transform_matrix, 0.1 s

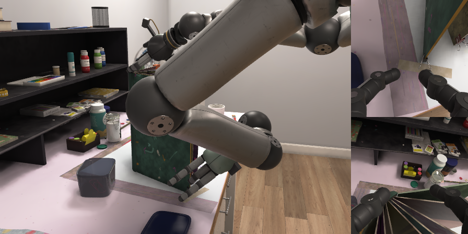R 759 262 1117, 73 45 -51, 64 -71 29, 49, tips 0 -34 145, 23 102 129, 0 33 146, -23 102 129. L 457 215 839, 61 25 -75, 38 -92 1, 22, tips 0 21 145, 23 -103 129, 0 -19 147, -23 -101 131. Camera -225 664 1246, 84 -47 -28, -49 -87 0
right matrix: 0.229 0.642 0.732 0.759 0.543 -0.708 0.451 0.262 0.808 0.294 -0.511 1.117; gripper: 0.049; thumb: 0.000 -0.034 0.145; index: 0.023 0.102 0.129; middle: 0.000 0.033 0.146; ring: -0.023 0.102 0.129
left matrix: 0.690 0.382 0.615 0.457 0.292 -0.924 0.246 0.215 0.662 0.009 -0.750 0.839; gripper: 0.022; thumb: 0.000 0.021 0.145; index: 0.023 -0.103 0.129; middle: 0.000 -0.019 0.147; ring: -0.023 -0.101 0.131

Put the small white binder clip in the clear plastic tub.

right matrix: 0.228 0.642 0.732 0.760 0.569 -0.698 0.435 0.261 0.790 0.317 -0.524 1.101; gripper: 0.061; thumb: 0.000 -0.046 0.146; index: 0.023 0.102 0.130; ring: -0.023 0.102 0.130
left matrix: 0.686 0.406 0.604 0.457 0.302 -0.914 0.270 0.208 0.662 -0.003 -0.750 0.835; gripper: 0.023; thumb: 0.000 0.020 0.145; ring: -0.023 -0.104 0.128
